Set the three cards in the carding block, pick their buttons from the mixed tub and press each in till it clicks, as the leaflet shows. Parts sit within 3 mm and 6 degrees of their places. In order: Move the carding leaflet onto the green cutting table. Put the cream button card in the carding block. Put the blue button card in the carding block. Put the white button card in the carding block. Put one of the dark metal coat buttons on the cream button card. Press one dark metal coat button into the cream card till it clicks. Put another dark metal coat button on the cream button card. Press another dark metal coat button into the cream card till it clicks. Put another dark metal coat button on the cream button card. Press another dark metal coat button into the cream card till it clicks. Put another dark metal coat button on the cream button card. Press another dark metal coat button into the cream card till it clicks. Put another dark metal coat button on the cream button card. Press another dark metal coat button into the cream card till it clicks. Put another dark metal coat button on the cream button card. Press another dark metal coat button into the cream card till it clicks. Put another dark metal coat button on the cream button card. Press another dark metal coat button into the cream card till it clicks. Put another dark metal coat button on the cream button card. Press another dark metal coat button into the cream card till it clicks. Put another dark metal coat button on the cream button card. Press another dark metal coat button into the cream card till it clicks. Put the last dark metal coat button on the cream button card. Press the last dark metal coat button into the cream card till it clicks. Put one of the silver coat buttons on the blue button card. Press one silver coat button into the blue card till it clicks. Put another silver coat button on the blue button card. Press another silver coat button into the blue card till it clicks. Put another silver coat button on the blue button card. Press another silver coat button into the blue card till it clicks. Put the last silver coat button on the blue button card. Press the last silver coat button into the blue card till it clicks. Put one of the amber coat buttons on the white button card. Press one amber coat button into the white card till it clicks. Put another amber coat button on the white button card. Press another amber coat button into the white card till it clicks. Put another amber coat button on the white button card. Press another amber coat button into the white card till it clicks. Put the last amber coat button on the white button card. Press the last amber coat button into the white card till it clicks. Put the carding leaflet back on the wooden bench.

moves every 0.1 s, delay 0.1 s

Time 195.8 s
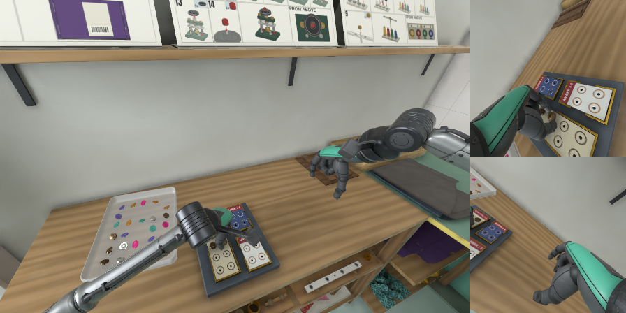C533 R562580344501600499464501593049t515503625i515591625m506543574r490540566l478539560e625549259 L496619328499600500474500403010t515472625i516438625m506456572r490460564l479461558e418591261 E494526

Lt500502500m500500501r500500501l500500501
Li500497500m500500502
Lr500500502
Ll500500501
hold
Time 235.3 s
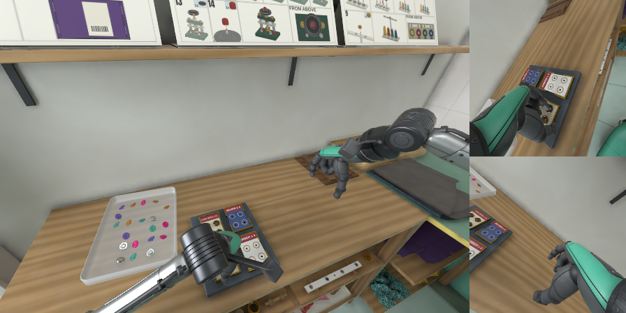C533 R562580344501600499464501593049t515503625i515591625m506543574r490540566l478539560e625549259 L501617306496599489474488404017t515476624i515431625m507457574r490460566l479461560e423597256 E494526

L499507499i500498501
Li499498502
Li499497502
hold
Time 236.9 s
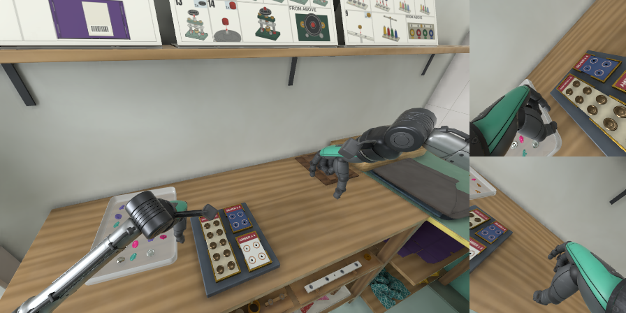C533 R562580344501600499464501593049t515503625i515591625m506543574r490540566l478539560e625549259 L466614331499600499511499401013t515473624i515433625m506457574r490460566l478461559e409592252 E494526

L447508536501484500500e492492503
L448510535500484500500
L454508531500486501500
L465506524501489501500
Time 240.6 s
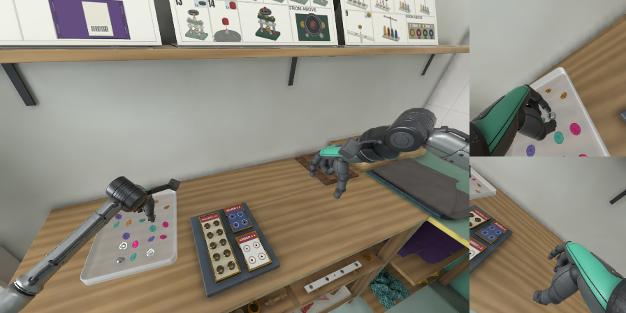C533 R562580344501600499464501593049t515503625i515591625m506543574r490540566l478539560e625549258 L437622351500600499540500408007t516470624i515438625m506457572r490460564l479461558e407588254 E494526

L546484500500515500500e511497515
L559489500500519500500
L564492500500520500500
L566495499499521500500
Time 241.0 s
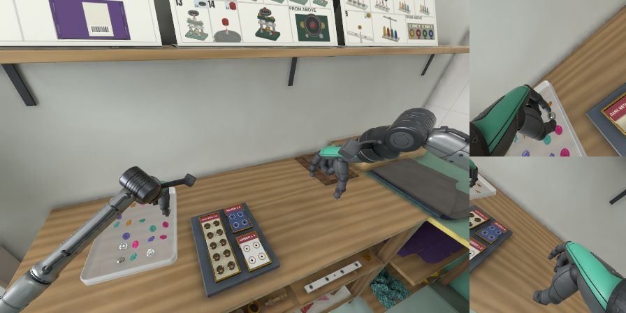C533 R562580344501600499464501593049t515503625i515591625m506543574r490540566l478539560e625549259 L453615351499600500522500402007t516470624i515438625m506457572r490460564l479461558e411587259 E494526

L566497499500520500500
L566500499500519499500
L565503500500518499500
L560506500500516500500e528497515
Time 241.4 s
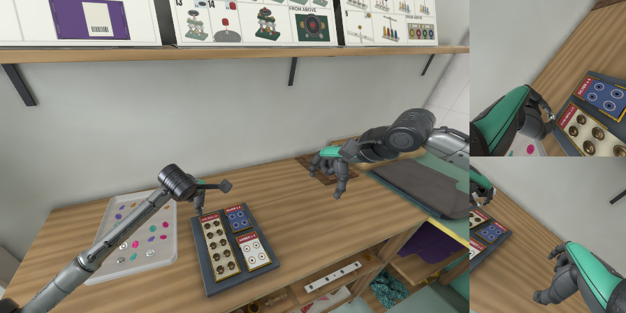C533 R562580344501600499464501593049t515503625i515591625m506543574r490540566l478539560e625549259 L480613351499600499494499400007t516470624i515438625m506457572r490460564l479461558e422588267 E494526

L551508499501514500500
L533511499500509499500
L517512500500504499500
L505510500
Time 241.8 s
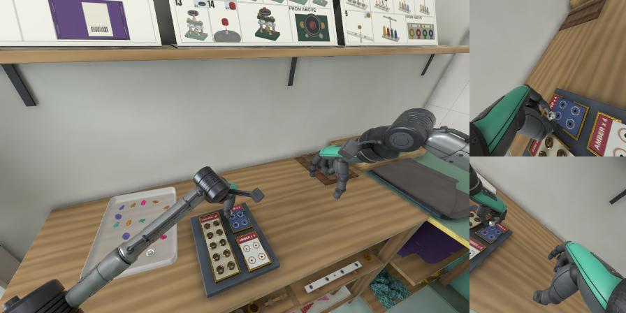C533 R562580344501600499464501593049t515503625i515591625m506543574r490540566l478539560e624549259 L501617351498600499475499403007t516470624i515438625m506457572r490460564l479461558e433587272 E494526

L501506500
hold
hold
hold
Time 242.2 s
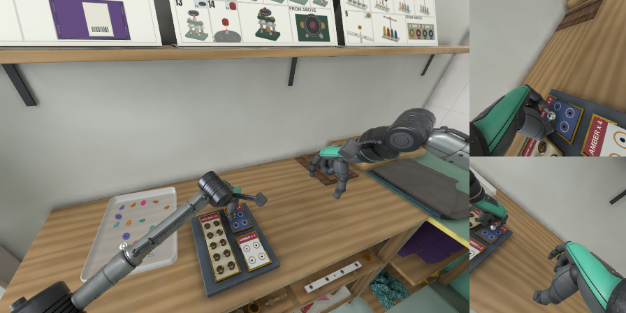C533 R562580344501600499464501593049t515503625i515591625m506543574r490540566l478539560e625549259 L503619351499600500474499403007t516470624i515438625m506457572r490460564l479461558e434588272 E494526

hold
L500501499
hold
L499501499
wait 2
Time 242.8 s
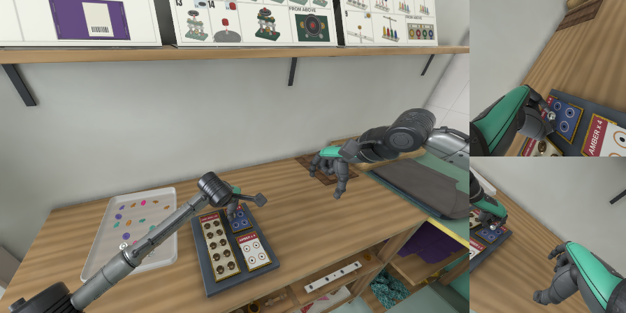C533 R562580344501600499464501593049t515503625i515591625m506543574r490540566l478539560e625549259 L503619351499600500474500403007t516470624i515438625m506457572r490460564l479461558e434588271 E494526

hold
hold
L500501499
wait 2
Lt499499500i500501500
L500500499t499500500i500499500
Lt500501500
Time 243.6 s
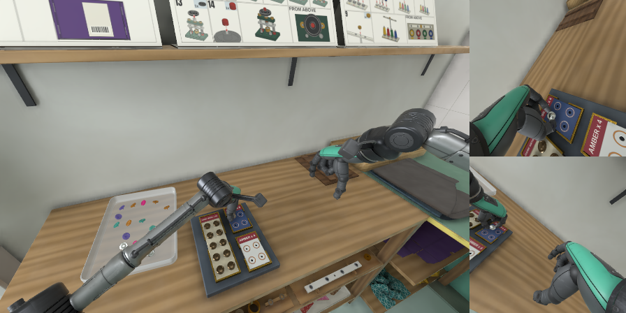C533 R562580344501600499464501593049t515503625i515591625m506543574r490540566l478539560e625549259 L503619351499600500474500403008t515470624i515438625m506457572r490460564l479461558e433588271 E494526

Lt501502500i500498500
Lt501503500i500497500
hold
Lt500501500i500497500
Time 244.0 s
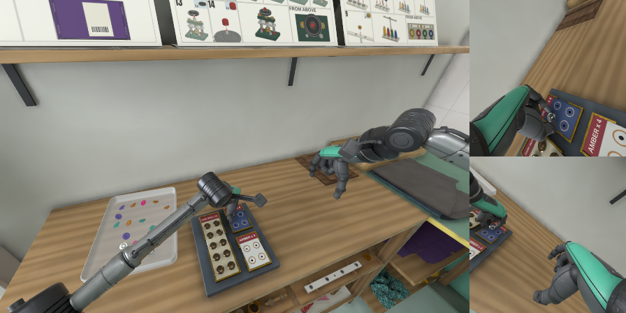C533 R562580344501600499464501593049t515503625i515591625m506543574r490540566l478539560e625549259 L503619350499600500474499403011t516472624i516436625m506457572r490460564l479461558e433588271 E494526

Li500497500
Li499497500
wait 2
L499495498499500500500t500502500i499496501
L499490495497500501500
L497490491493500502500i500498500m500500501
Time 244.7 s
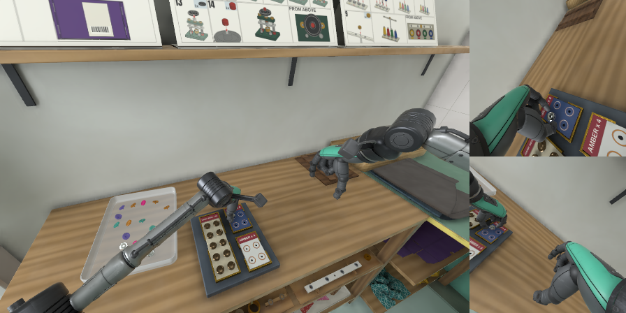C533 R562580344501600499464501593049t515503625i515591625m506543574r490540566l478539560e625549259 L502619350499600499474499403014t516473624i515432625m506457572r490460564l479461558e433588271 E494526

L497494487491500503500t500502500r500500501l500500501
L497501490493500502500m500500502
L499505496
L499507500r500500501l500500501
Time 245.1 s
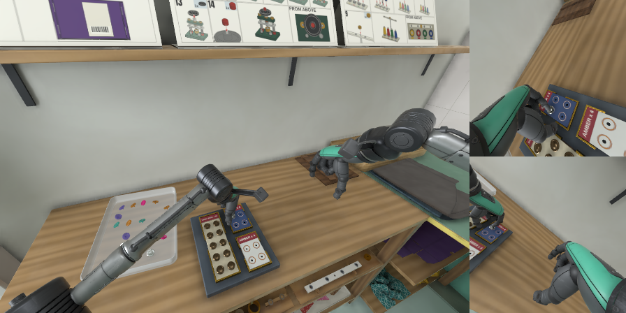C533 R562580344501600499464501593049t515503625i515591625m506543574r490540566l478539560e625549259 L501616346496599490474489404017t515476624i515430625m506457573r490460565l479461559e434587273 E494526

L500507500
L500507499
hold
Li500498501
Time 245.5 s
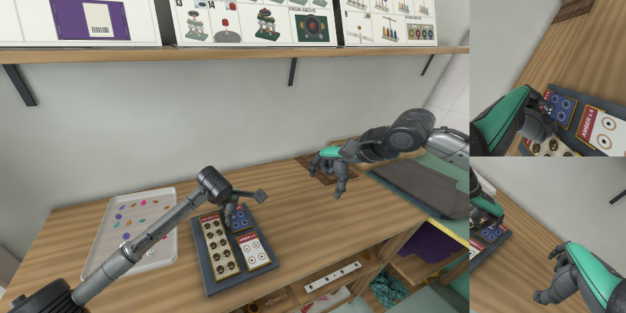C533 R562580344501600500464501593049t515503625i515591625m506543574r490540566l478539560e625549259 L501618346496599490474489404017t515476624i515432625m506457574r490460566l479461560e434587273 E494526

hold
L499505499t500498500i500499501
L499500499t500499500
L497494499499501501500m500500499r500500499l500500499
L486489497500503500500t500499500i500501500
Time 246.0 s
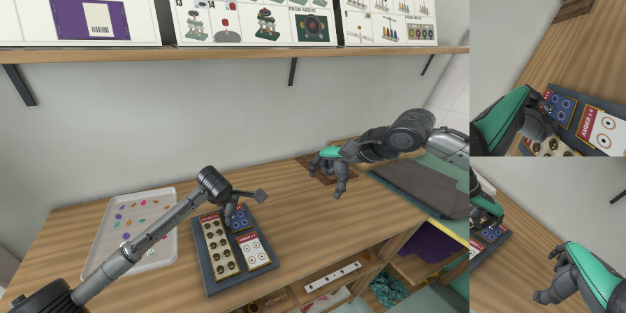C533 R562580344501600499464501593049t515503625i515591625m506543574r490540566l478539560e625549259 L501617346496599490474489404016t515475624i515431625m506457574r490460566l479461560e434587272 E494526

L471486494502505499500m500500498r500499498
L454491489503507499500l501500499
L442496486504509498500t500501500m500500502r500500501l501500501
L436499484504510498500t499500500i500501500m500500501r500500501l501500500e442497465
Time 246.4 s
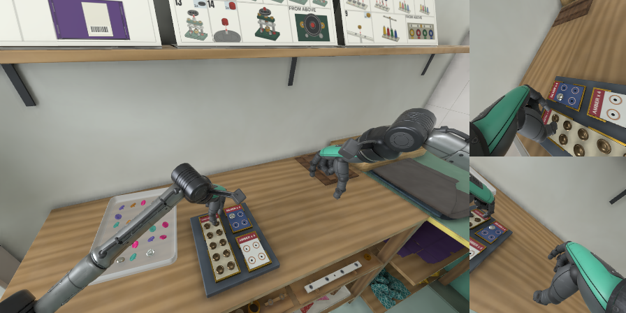C533 R562580344501600499464501593049t515503625i515591625m506543574r490540566l478539560e625549259 L488613343496600493467492406015t516474624i515432625m506457572r490459564l479461558e424588269 E494526

L436499484504511498500r500501500e444491461
L437501484504511499500m500500499r500500499e449486459
L437502484503510499500t500499500i500501500l500500499
L437506485501510499500m500500501r500500501l500500501
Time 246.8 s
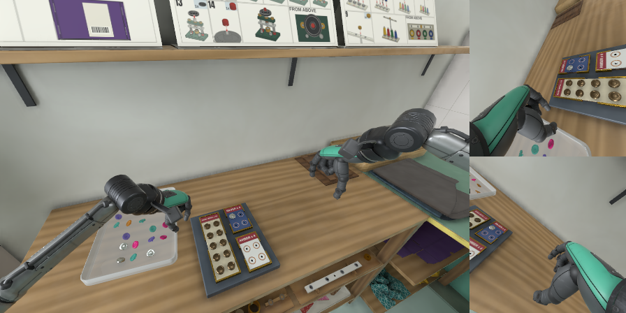C533 R562580344501600499464501593049t515503625i515591625m506543574r490540566l478539560e625549258 L462614336498600500453499412014t515474624i515433625m506457573r490460565l479461559e402585253 E494526

L437508486500510499500i500501500m500500501r500500501l500500501
L437510486500510500500i500501500m500499500r499500500l500499500
L440509486500510500500m500499501r500500501l500500501
L451507488499508500500t500499500i500501500m500499500r500500499l500500499
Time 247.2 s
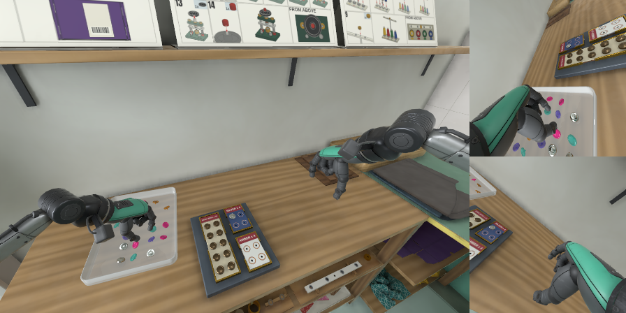C533 R562580344501600499464501593049t515503625i515591625m506543574r490540566l478539560e625549258 L436617330499600501441500419014t515473624i516433625m507457573r490460565l479461559e387576237 E494526

L465505492499506500500m500500499
L482503496i500501500
L493501499500501500500i499500500m500500501r500500501l500500501
hold
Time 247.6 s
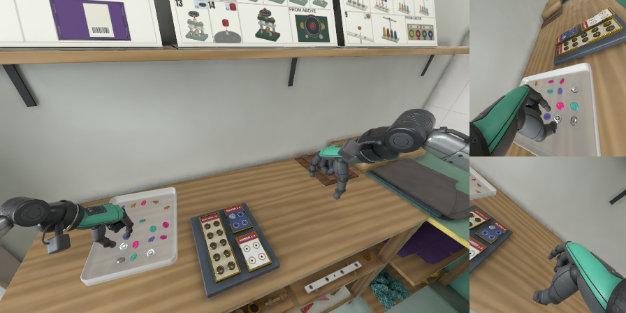C533 R562580344501600499464501593049t515503625i515591625m506543574r490540566l478539560e625549259 L424619328499600500435500424013t515473624i516434625m507456573r490460565l479461558e382570231 E494526

hold
L500505499
L501510499
L501513499499499500500
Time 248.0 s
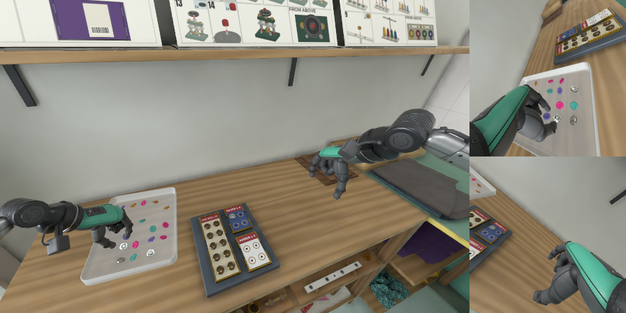C533 R562580344501600499464501593049t515503625i515591625m506543574r490540566l478539560e625549259 L423621327500600500435500424013t515473624i515434625m507456574r490460566l478461560e382570230 E494526

L500512500
L500511500
L500509500
hold
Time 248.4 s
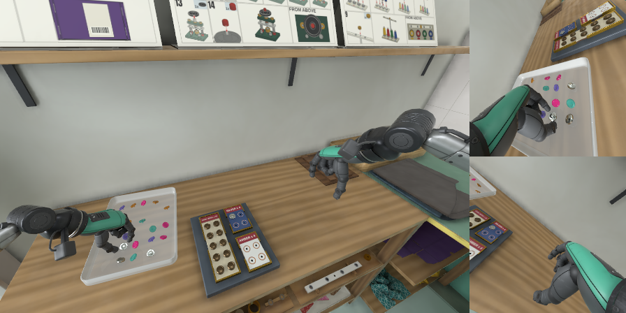C533 R562580344501600499464501593049t515503625i515591625m506543574r490540566l478539560e625549259 L424625327500600499436499423013t515473624i515434625m507456574r490460566l478461560e383571230 E494526

hold
hold
Lt500496500i501505500
hold
hold
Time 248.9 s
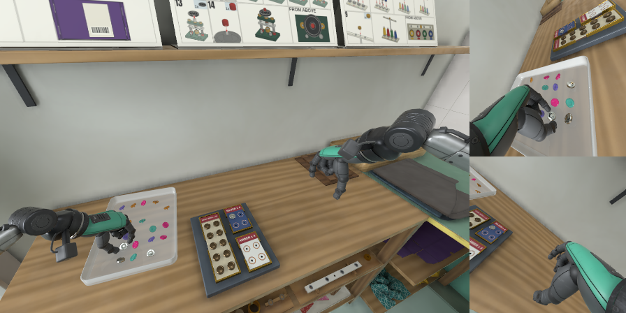C533 R562580344501600499464501593049t515503625i515591625m506543574r490540566l478539560e625549259 L424626327500600499436499423010t515471624i515436626m507456574r490460566l478461560e383572230 E494526

Lt500499500
Lm500500499r500500499l501500499
Li500502500
Lm500500498
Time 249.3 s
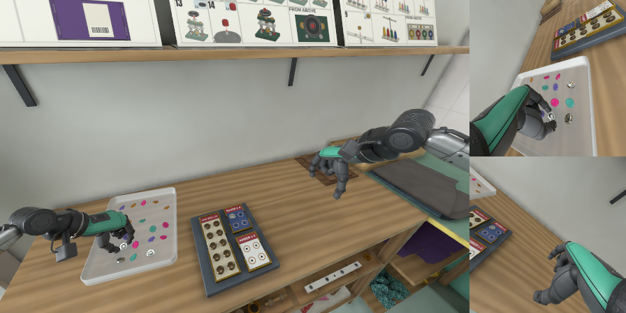C533 R562580344501600499464501593049t515503625i515591625m506543574r490540566l478539560e625549259 L424626327500600499436499423008t515470624i516437626m507456574r490460565l479461559e383572230 E494526

Lt500498500i500503499r500500499l500500499
hold
L500498500i500502499
L500493500
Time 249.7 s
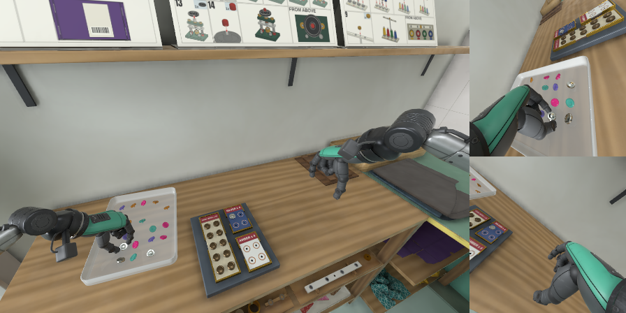C533 R562580344501600499464501593049t515503625i515591625m506543574r490540566l478539560e625549259 L424626327500600499436499423008t515470625i515439625m507456572r490460564l479461558e383572230 E494526

L502486500
L506479501500499500500
L517478505500497500500
L533482511500494500500
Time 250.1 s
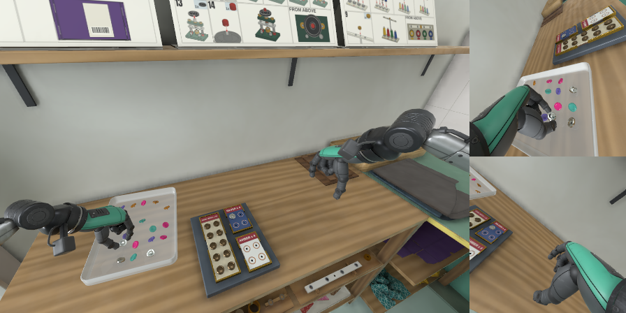C533 R562580344501600499464501593049t515503625i515591625m506543574r490540566l478539560e625549259 L425620328499600499437499422008t515470625i515438625m507456572r490460564l479461558e383571231 E494526

L549489514500492500500
L557492517500491500500
L560493518500491500500
L562493518501491500500
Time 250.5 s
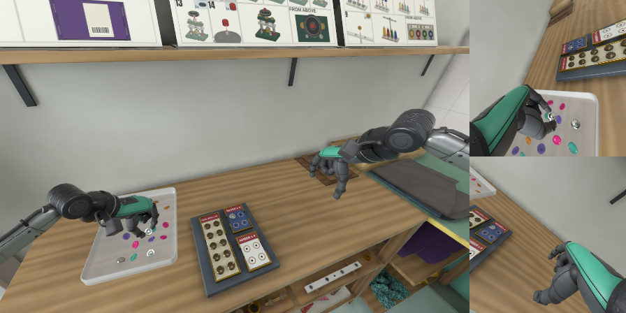C533 R562580344501600499464501593049t515503625i515591625m506543574r490540566l478539560e625549259 L445615334499600499446499416008t515470625i515438625m507456572r490460564l479461558e389577240 E494526

L562495518501490500500
L562497518501490500500
L561499518500491500500
L561502518500492500500
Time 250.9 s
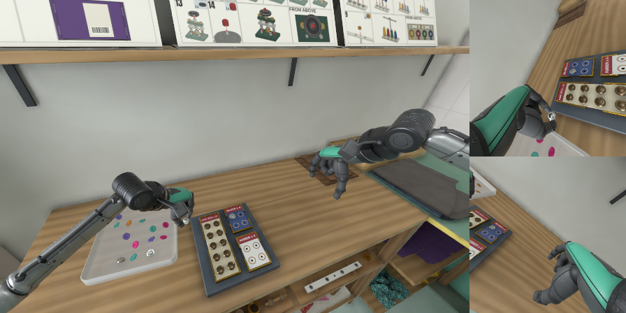C533 R562580344501600499464501593049t515503625i515591625m506543574r490540566l478539560e625549259 L470613341499600500458499409008t515470625i515438625m507456572r490460564l479461558e404585255 E494526

L561503519501492500500
L562503518501492500500
L558504517501492501500
L551507514501493501500
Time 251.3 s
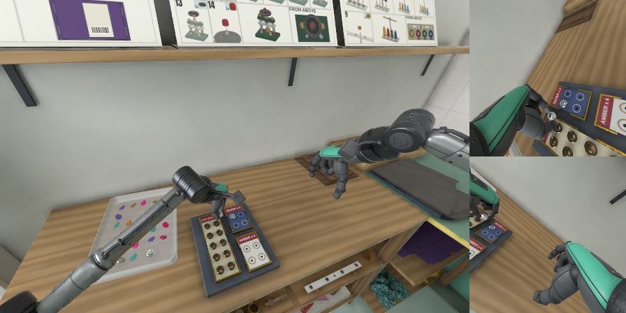C533 R562580344501600499464501593049t515503625i515591625m506543574r490540566l478539560e625549259 L496614349499600500468499405008t515470625i515438625m507456572r490460564l479461558e425588268 E494526

L537509510501495500500
L521512506
L508511503
L501509501
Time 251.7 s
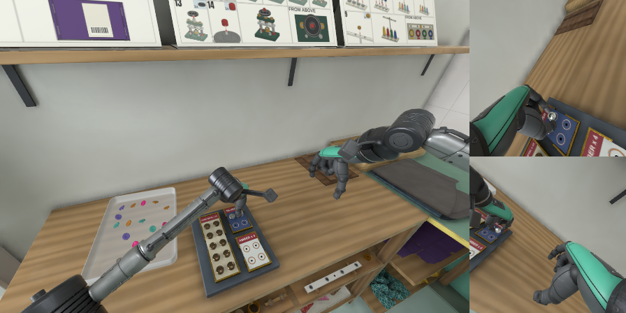C533 R562580344501600499464501593049t515503625i515591625m506543574r490540566l478539560e624549259 L509618353498600500474500404008t515470625i515438625m507456572r490460564l479461558e439587274 E494526

L500505500
hold
hold
Lt500499500i500501500
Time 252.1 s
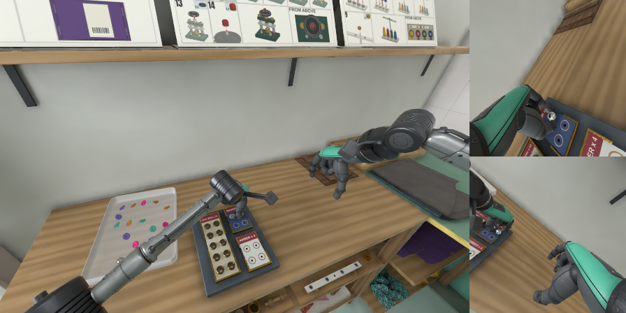C533 R562580344501600499464501593049t515503625i515591625m506543574r490540566l478539560e625549259 L509619353499600501474500404008t515470625i515438625m507456572r490460564l479461558e440588273 E494526

Lt501500500i500501500
Lt500501500i500499500
L499501499t500502500i500498500
Lt500503500i500497500
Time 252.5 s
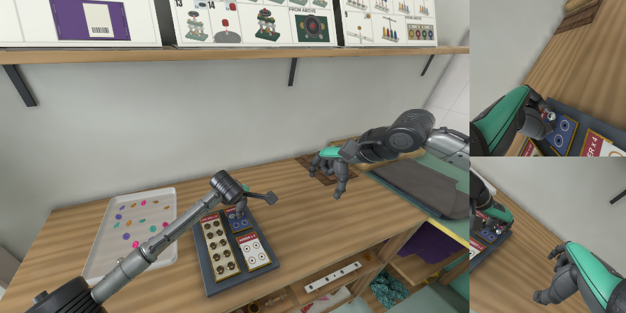C533 R562580344501600499464501593049t515503625i515591625m506543574r490540566l478539560e625549259 L509619353499600501474500404009t515470625i515438625m507456572r490460564l479461558e440588273 E494526

Lt501504500i500496500
Lt500506500i499495500
Lt500506500i499495500
Lt500505500
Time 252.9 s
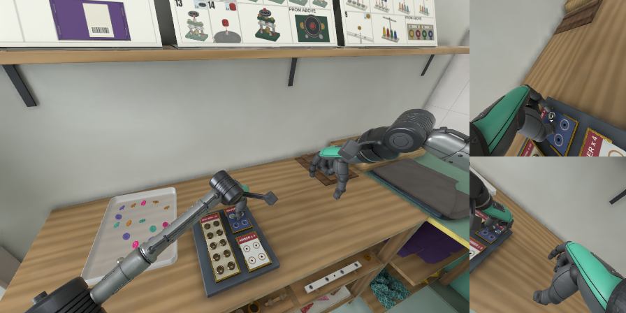C533 R562580344501600499464501593049t515503625i515591625m506543574r490540566l478539560e625549259 L509619353499600501474500404014t515474624i515434625m507456572r490460564l479461558e440588273 E494526

Lt500504500i500497500
hold
Lt500499500m500500502r500500502l500500502
Lt500498500i500500501m500500501r500500501l500500501
Li500501500
Lt500498500m500500499r500500499l501500499
L500498499499500500500
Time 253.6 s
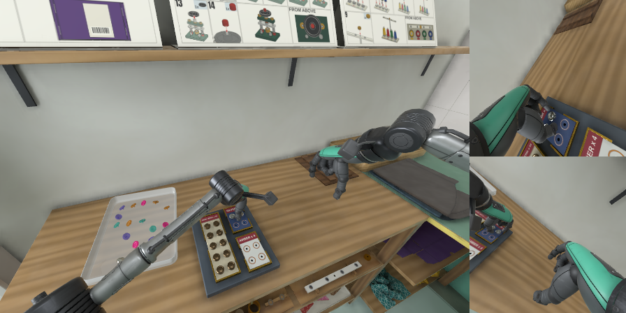C533 R562580344501600499464501593049t515503625i515591625m506543574r490540566l478539560e625549259 L509619353499600501474500404016t515476624i515433625m507456573r490460565l478461559e440588273 E494526

L500492497497500501500i500499500m499500500
L499490493494500501500t500501500i500498500m499500501r500500501l500500501
L498492489491500502500i500497500m500500502
L498497489491500502500
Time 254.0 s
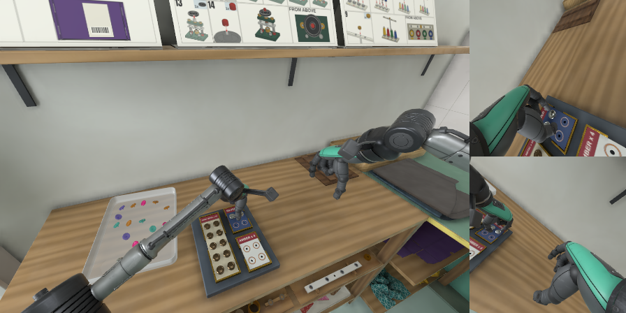C533 R562580344501600499464501593049t515503625i515591625m506543574r490540566l478539560e625549259 L508617351497600495474494404016t515475624i515432625m506456573r490460565l479461559e440587274 E494526

L499502494
L500506498
L500508499
L499507499
